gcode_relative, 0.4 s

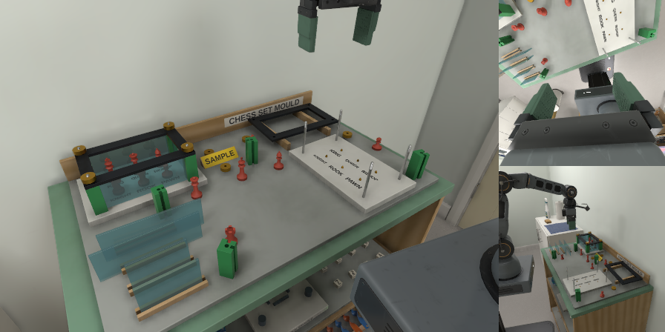R 441 103 358, 0 0 -100, 0 -100 0, 94. Base. Camera -26 417 495, 77 -26 -58, -34 -94 -1

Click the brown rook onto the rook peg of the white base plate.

G91 G1 X-0.3 Y0.5 Z-0.1
M100 (base) 42.5 3.7 10.1
